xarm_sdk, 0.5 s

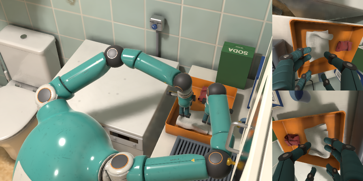R 580 -229 983, 25 19 -95, -89 -35 -30, 34, tips 0 -26 145, 12 25 147, -12 26 147. L 536 -141 988, 30 5 -95, 86 42 29, 33, tips 0 26 145, 12 -25 146, -12 -25 147. Base. Camera -292 -765 2181, 45 53 -72, 74 -67 -3
right.set_servo_cartesian([580.2, -229.4, 983.1, -162.5, 4.7, -67.3])
right.set_gripper_position(230)
right.move_thumb(0.0, -26.2, 145.1)
right.move_index(11.5, 24.7, 146.7)
right.move_middle(-11.5, 25.5, 146.8)
left.set_servo_cartesian([536.1, -140.9, 987.5, 162.9, 4.7, 114.5])
left.set_gripper_position(225)
left.move_thumb(0.0, 25.7, 145.2)
left.move_index(11.5, -24.8, 146.2)
left.move_middle(-11.5, -24.7, 146.5)
base.move(0.0, 0.0, 0.0)

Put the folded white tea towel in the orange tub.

right.set_servo_cartesian([573.0, -235.6, 1019.4, -160.5, 4.7, -67.2])
right.move_thumb(0.0, -26.6, 145.4)
right.move_middle(-11.5, 26.3, 146.5)
left.set_servo_cartesian([529.8, -146.8, 1022.8, 160.7, 4.8, 114.3])
left.set_gripper_position(230)
left.move_thumb(0.0, 25.9, 145.1)
left.move_index(11.5, -25.3, 146.2)
left.move_middle(-11.5, -25.2, 146.3)
base.move(0.0, -0.1, 0.0)
